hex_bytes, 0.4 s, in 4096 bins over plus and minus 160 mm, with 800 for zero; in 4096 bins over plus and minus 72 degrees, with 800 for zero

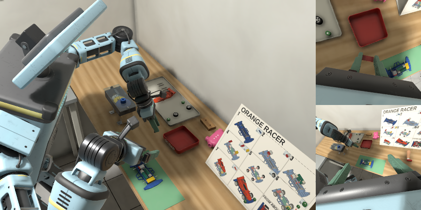R -71 668 657, 37 61 70, 84 10 -53, 110. L -25 944 1038, 35 93 -12, -4 -11 -99, 33. Base. Camera 1039, -1 62 78, 100 2 0

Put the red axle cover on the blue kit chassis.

8008008008008008000005E5B2680C64985BAC2B9D800800800
